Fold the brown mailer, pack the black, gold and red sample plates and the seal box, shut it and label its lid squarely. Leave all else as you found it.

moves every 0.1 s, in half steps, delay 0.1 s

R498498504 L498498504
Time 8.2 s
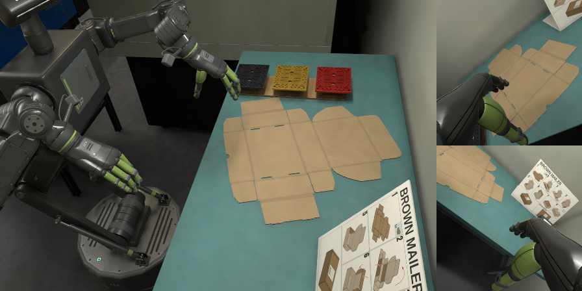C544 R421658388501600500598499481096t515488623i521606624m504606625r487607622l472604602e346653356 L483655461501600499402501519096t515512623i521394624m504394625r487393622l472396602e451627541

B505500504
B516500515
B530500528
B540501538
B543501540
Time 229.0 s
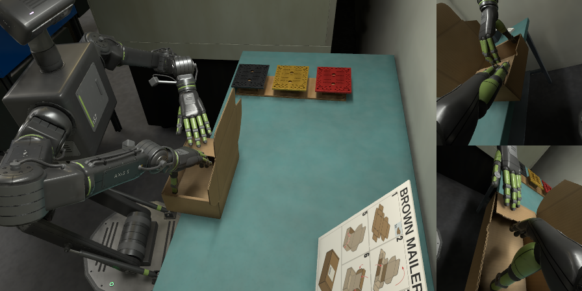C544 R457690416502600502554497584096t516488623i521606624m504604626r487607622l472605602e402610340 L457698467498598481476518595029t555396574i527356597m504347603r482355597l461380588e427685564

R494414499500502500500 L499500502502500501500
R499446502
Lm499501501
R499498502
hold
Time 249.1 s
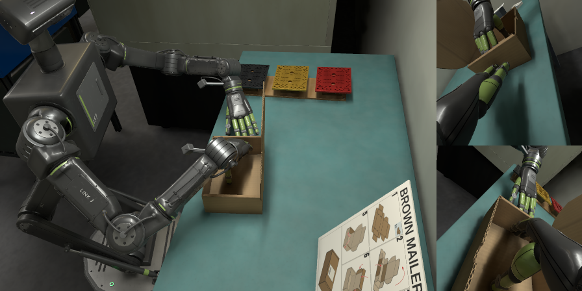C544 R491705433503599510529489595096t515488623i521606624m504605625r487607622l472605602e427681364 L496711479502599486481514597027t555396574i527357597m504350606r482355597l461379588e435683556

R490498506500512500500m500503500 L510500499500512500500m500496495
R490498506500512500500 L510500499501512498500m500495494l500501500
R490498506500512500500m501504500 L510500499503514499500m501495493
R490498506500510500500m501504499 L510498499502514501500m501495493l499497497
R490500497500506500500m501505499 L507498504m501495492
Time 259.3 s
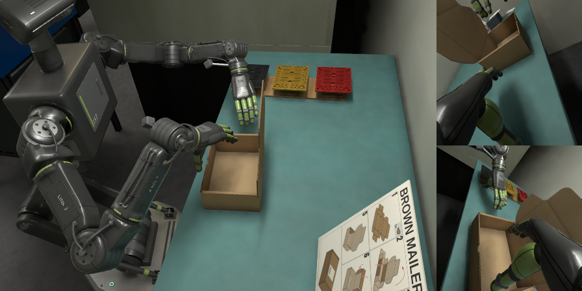C544 R477674420510599513560484578096t515488623i521601626m504606625r488606621l472604602e416670347 L499703497501599489485511598096t515536606i521370607m504370608r487369605l469375583e435677563

R452530563513484493500 L482486602509436500500e429470579
R456530560513484493500 L484488603504434502500
R456530558512484495500 L486492604502434505500
R455530557512484495500 L486494604499436506500
R455530557513484493500 L484498603499436506500
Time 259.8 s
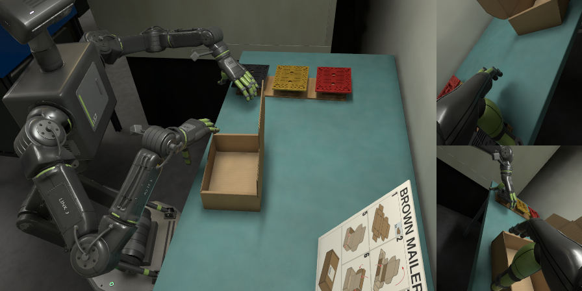C544 R465683437513596525547472584096t515488623i521601626m504606625r488606621l472604602e412679350 L495700526503600498431503572096t515536606i521370607m504370608r487369605l469375583e415669583

R454530559513482493500 L483502605499436506500
R455530557512484495500 L484508608501434507500
R456530558512484495500 L485512606502434505500m498501501r500502501
R457530556513484493500 L486514604503434506500
R457528556513484493500 L488516601504434505500m498501502r501505504
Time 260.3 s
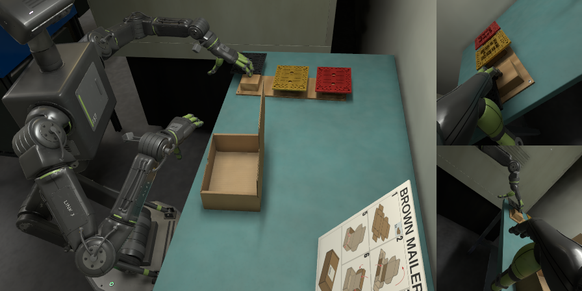C544 R453692454513592538532460586096t515488623i521601626m504606625r488606621l472604602e408689356 L491701554501600498402502519096t515536606i521370607m505369607r487366602l469375583e398657593

R465524547510486494500 L490512588504442502500r500501501
R480512523 L495502547502468501500m500501500
R493502505 L498498512
L499496497502498501500
hold
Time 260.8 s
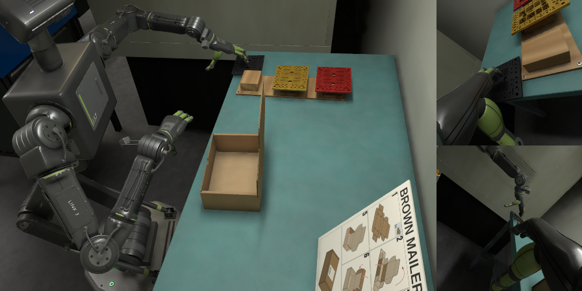C544 R446697464512588545522453586096t515488623i521601626m504606625r488606621l472604602e405696360 L489703572500600499402500480096t515536606i521370607m504370608r487370605l469375583e394651595

hold
hold
hold
R500498496 L499498497
hold
L499498497
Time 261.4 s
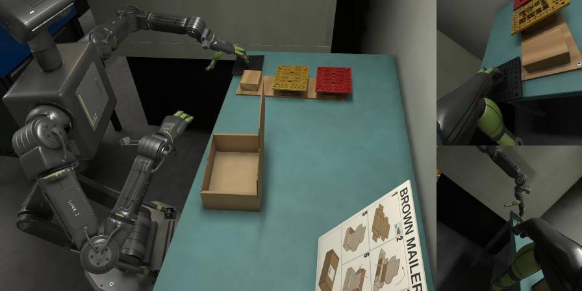C544 R446697464512588545522453586096t515488623i521601626m504606625r488606621l472604602e405695360 L489703572500600500402500480096t515536606i521370607m504370608r487370605l469375583e394651595

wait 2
L499496497
R498486499e500490500 L499484497e500484500
R498468499e500472500 L499466497e500466500
R499454497e502458501 L498452499e499456502
R499450497e504456502 L496448498e499456502
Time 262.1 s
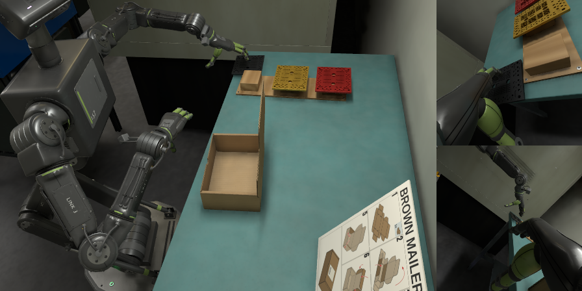C544 R446692464512588545522453586096t515488623i521601626m504606625r488606621l472604602e406692360 L489698572500600500402500480096t515536606i521370607m504370608r487370605l469375583e394648595

R499450497e504458500 L496450498e500456500
R498456499e500460500 L498458499e500460500
R496472498e493466501 L498472499e500466500
Re494482499 Le500482500
hold
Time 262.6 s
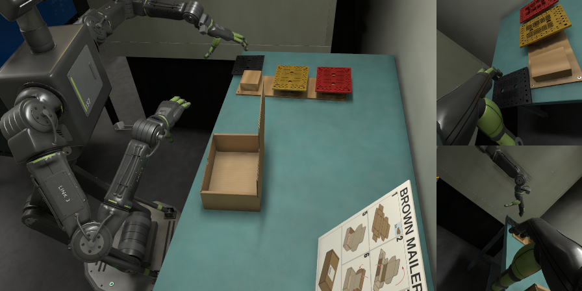C544 R447682464512588545522453586096t515488623i521601626m504606625r488606621l472604602e406681360 L489688572500600500402500480096t515536606i521370607m504370608r487370605l469375583e394637595

hold
hold
hold
B499501498
B497506489
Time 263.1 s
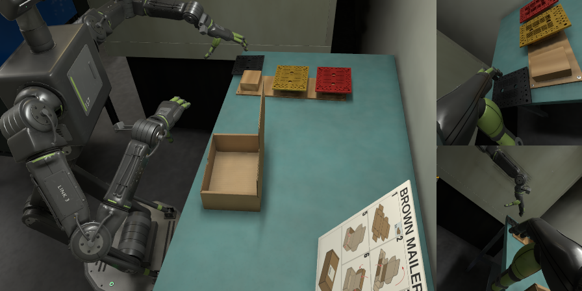C544 R446682464512588545522453586096t515488623i521601626m504606625r488606621l472604602e405681360 L489688572500600500402500480096t515536606i521370607m504370608r487370605l469375583e394636595

R498498499 B493514474
B489522459
B485529447
B483534438
B482537432
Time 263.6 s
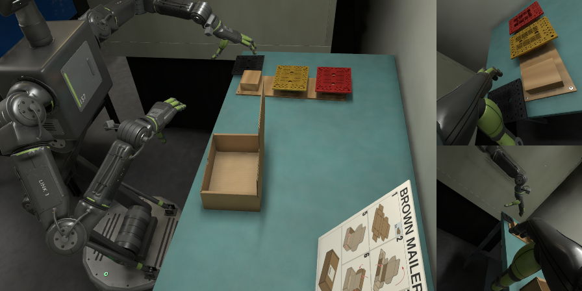C544 R441682463518588543534453582096t515488623i521601626m504606625r488606621l472604602e389681365 L498688564500600500400500493096t515536606i521370607m504370608r487370605l469375583e405636601

B481539429
B482538430
B483535434
B485531442
L498496495 B487526453
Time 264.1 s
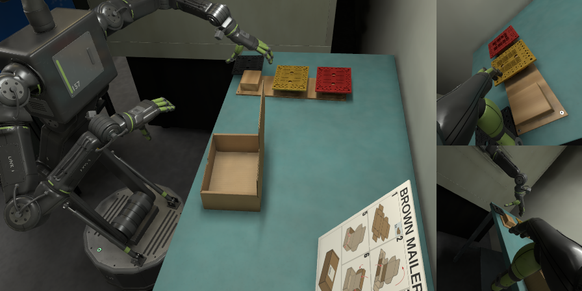C544 R431682466529588537553453570096t515488623i521601626m504606625r488606621l472604602e356681384 L512688549500600500402500519096t515536606i521370607m504370608r487370605l469375583e431636607

B491519466
B495510481
hold
hold
hold
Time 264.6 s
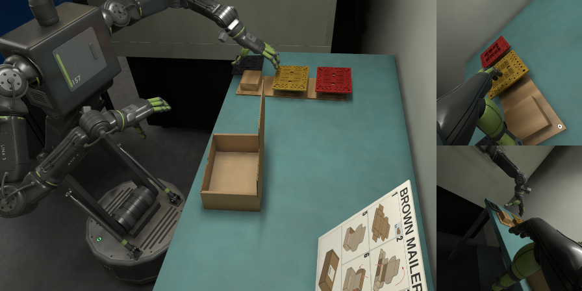C544 R428682467532588534559453565096t515488623i521601626m504606625r488606621l472604602e343681395 L516688543500600500404500528096t515536606i521370607m504370608r487370605l469375583e443637608

hold
hold
hold
hold
hold
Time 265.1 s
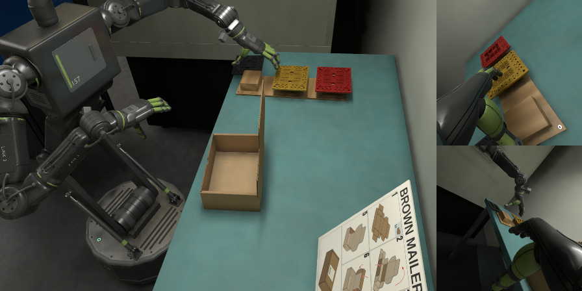C544 R429682468532588534559453566096t515488623i521601626m504606625r488606621l472604602e344681395 L516688543500600500404500528096t515536606i521370607m504370608r487370605l469375583e443636608

hold
Le498510499
R497498501 Le496524498
Le495534497
Le494544494
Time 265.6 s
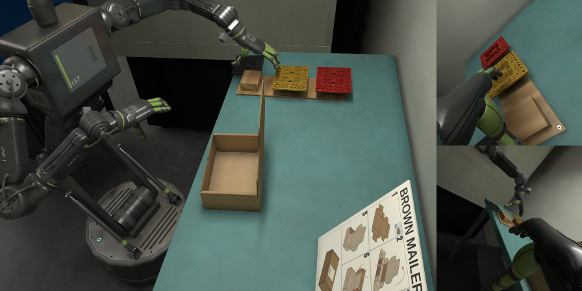C544 R428682467532588534559453566096t515488623i521601626m504606625r488606621l472604602e344681395 L516688543500600500404500528096t515536606i521370607m504370608r487370605l469375583e443639608

Le492556489
L498498499e493562484
Le492568477
L497498501e491574470
Le491574463
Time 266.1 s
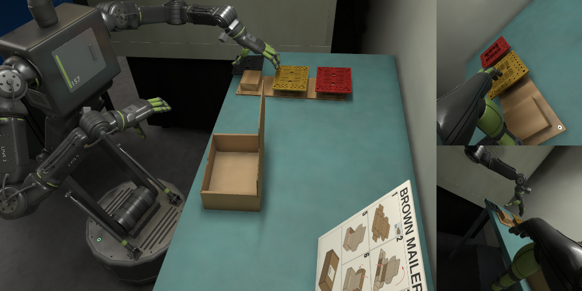C544 R428682467532588534559453566096t515488623i521601626m504606625r488606621l472604602e344681395 L516688543500600500404500528096t515536606i521370607m504370608r487370605l469375583e441654604

Le494572458
L498496499e496570450
Le497566443
Le497560439
Le497540455
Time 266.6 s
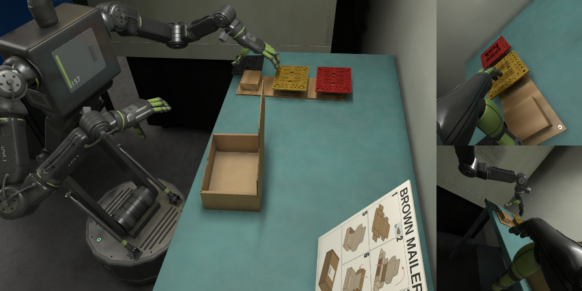C544 R428682467532588534559453566096t515488623i521601626m504606625r488606621l472604602e344681395 L516688543500600499404500528096t515536606i521370607m504370608r487370605l469375583e439673592

hold
L497498501
hold
hold
L494496545502494501500
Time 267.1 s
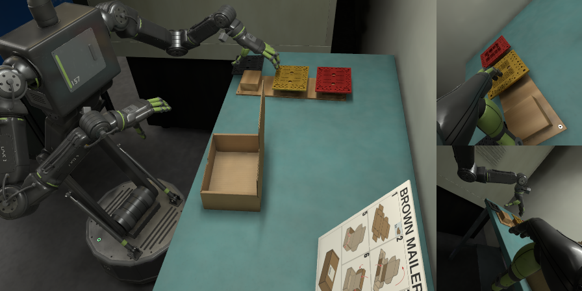C544 R428682467532588534559453566096t515488623i521601626m504606625r488606621l472604602e344681395 L516688543500600500404500528096t515536606i521370607m504370608r487370605l469375583e438678587

L488496592503490504500
L485498610502490505500
L486502604502490505500
L488514592502492505500
L487530577
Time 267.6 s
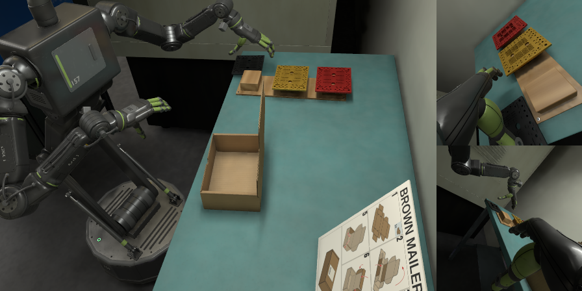C544 R428682468532588534559453566096t515488623i521601626m504606625r488606621l472604602e344681395 L514689567496600501402496520096t515536606i521370607m504370608r487370605l469375583e431676595

L485544560502498501500
L486550547
L490534526
hold
L498498499
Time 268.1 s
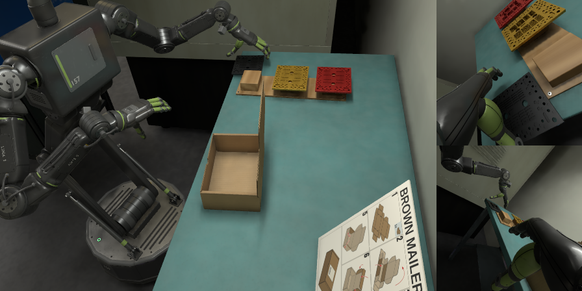C544 R428682468532588534559453566096t515488623i521601626m504606625r488606621l472604602e344681395 L511700580495600501402495519096t515536606i521370607m504370608r487370605l469375583e422680598

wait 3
L498496499
hold
hold
L498520499
L499542502
L499546502500498500500
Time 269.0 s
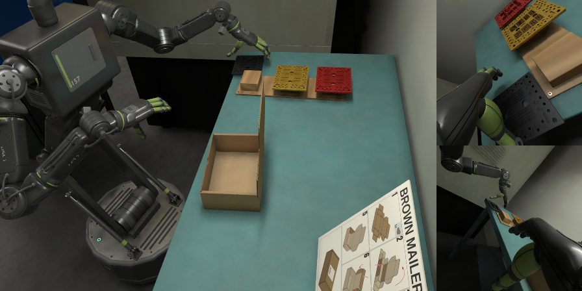C544 R428682467532588534559453566096t515488623i521601626m504606625r488606621l472604602e344681395 L511701580495600501402495519096t515536606i521370607m504370608r487370605l469375583e421680598

L497534501
L490524501
L482512504
L477502505
L472500505
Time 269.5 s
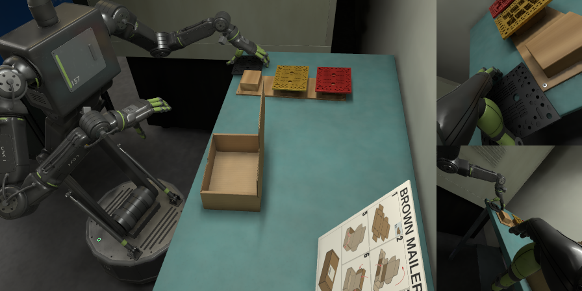C544 R428682467532588534559453566096t515488623i521601626m504606625r488606621l472604602e344681395 L510710581495600501402495518096t515536606i521370607m504369608r487370605l469375583e417683596

L469498506
L469498506m500501501
L471498507
L474494506
L486476501
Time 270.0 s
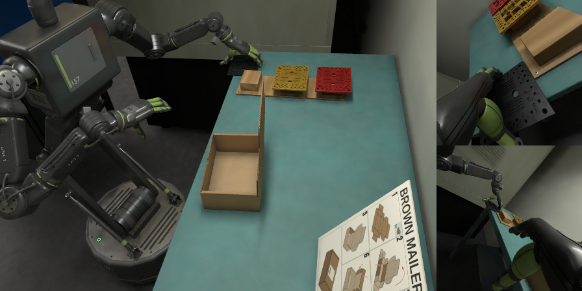C544 R428682467532588534559453566096t515488623i521601626m504606625r488606621l472604602e344681395 L503711582495600501402495518096t515536606i521370607m504369607r487369605l469375583e410685597

L495454497m500501501
L490436501499500497500
L476432507499500493500
L458454514495498479500m500499499
L445478520494496465500
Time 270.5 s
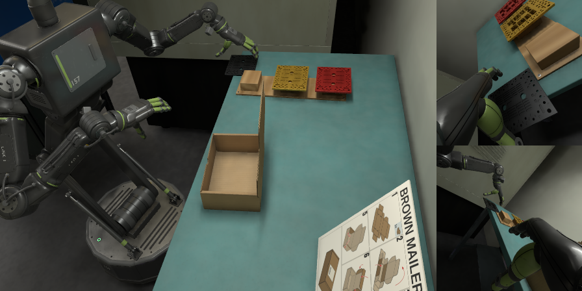C544 R428682467532588534559453566096t515488623i521601626m504606625r488606621l472604602e344681395 L499699584498600501402498518096t515536606i521370607m504370609r487369605l469375583e409683600

L435494526493494455500
L434502528493494450500e369548423
L434506528493494450500e373536412
L440508526494494453500
L463504518498494471500
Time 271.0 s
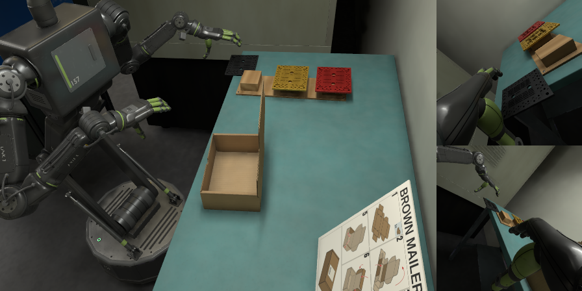C544 R428682467532588534559453566096t515488623i521601626m504606625r488606621l472604602e344681395 L484697590538592495408538512096t515536606i521370607m504369608r487369605l469375583e378694584

hold
hold
L503502499500500500500
hold
hold
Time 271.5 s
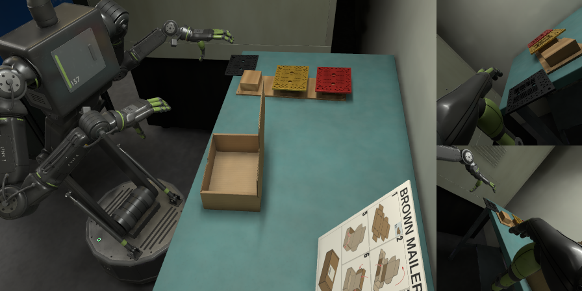C544 R428682468532588534559453566096t515488623i521601626m504606625r488606621l472604602e344681395 L480697592550587495414550510096t515536606i521370607m504369608r487369605l469375583e369694577

hold
L500498500e482478529
Le466456557
Le466446566
Le471442564
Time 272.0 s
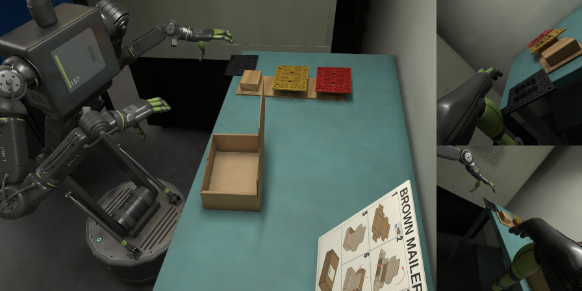C544 R428682467532588534559453566096t515488623i521601626m504606625r488606621l472604602e344681395 L480697592549587495414550509096t515536606i521370607m504369608r487369605l469375583e365690583

Le478440561
Le484438558
Le489438553
Le494440549
Le498444545
